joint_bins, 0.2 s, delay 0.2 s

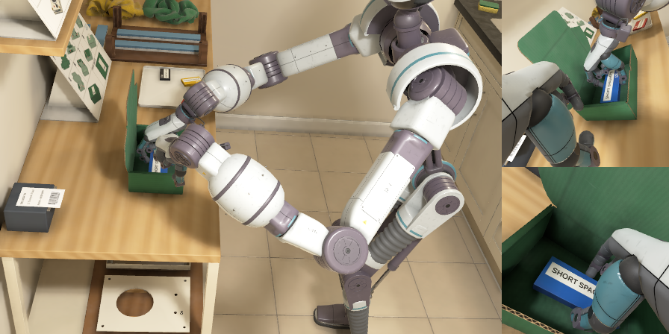R joints 70 23 -60 97 21 -84 58, 773 9 30, 2 0 -100, 100 -1 2, 35, tips 21 20 152, 22 95 149, 8 56 79. L joints 57 38 -19 99 77 -80 -32, 736 223 153, 8 -15 -99, -48 86 -17, 23, tips 24 -28 133, 25 -89 135, 9 -54 93. Torso joints 496. Base. Camera 722 1582 1246, -12 -78 -61, -99 7 11

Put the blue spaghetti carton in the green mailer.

128 128 128 128 128 128 128 43 128 128 128 128 128 128 128 128 128 128 128 128 128 128 128 128 51 128 128 128 128 128 128 128 128 128 128 128 128 128
